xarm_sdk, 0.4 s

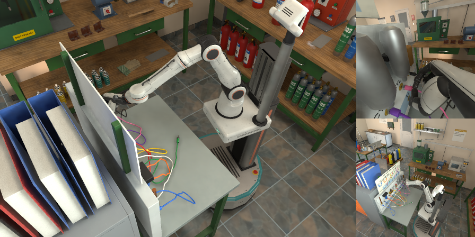R 802 -153 192, 63 15 -76, 23 -97 0, 0, tips 27 56 156, 30 75 157, 9 64 89, -14 61 79, -31 60 72. Base. Camera 831 953 1409, -26 -58 -77, -92 39 1
arm.set_servo_cartesian([801.8, -152.8, 192.4, 180.0, -40.2, 13.0])
arm.set_gripper_position(0)
arm.move_thumb(27.0, 55.6, 155.6)
arm.move_index(30.0, 75.1, 156.9)
arm.move_middle(9.4, 63.6, 89.1)
arm.move_ring(-14.2, 61.2, 79.3)
arm.move_little(-31.1, 59.5, 71.9)
base.move(0.0, 0.0, 0.0)

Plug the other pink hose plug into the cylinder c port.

arm.set_servo_cartesian([804.1, -152.3, 191.4, 179.8, -40.2, 13.2])
arm.move_thumb(27.2, 77.8, 142.6)
arm.move_index(30.7, 54.2, 143.9)
arm.move_middle(9.4, 63.6, 89.2)
arm.move_ring(-14.5, 61.7, 79.0)
arm.move_little(-30.4, 59.5, 71.9)
base.move(0.1, 0.1, 0.0)
